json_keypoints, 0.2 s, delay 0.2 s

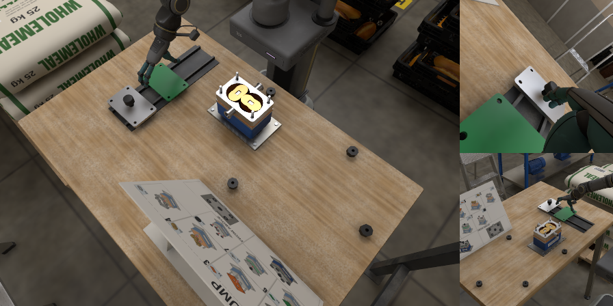R 540 -24 909, 2 0 -100, 100 -1 2, 81, tips 12 -26 94, 18 104 95, 3 105 96. Base. Camera 825 564 1603, -30 -32 -90, -70 72 -2
{"arm": {"points": [537.7, -24.4, 1028.9, 489.5, -24.1, 908.0, 590.1, -24.7, 909.8], "thumb": [12.4, -26.0, 94.0], "index": [18.0, 104.4, 94.6], "middle": [3.4, 104.8, 95.8]}, "base": [0.0, 0.0, 0.000]}

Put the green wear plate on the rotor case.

{"arm": {"points": [537.6, -24.9, 993.8, 489.3, -24.4, 873.0, 589.8, -25.0, 874.6], "thumb": [12.7, -22.9, 96.4], "index": [18.0, 97.6, 99.4], "middle": [3.4, 99.1, 99.9]}, "base": [0.0, 0.1, 0.000]}
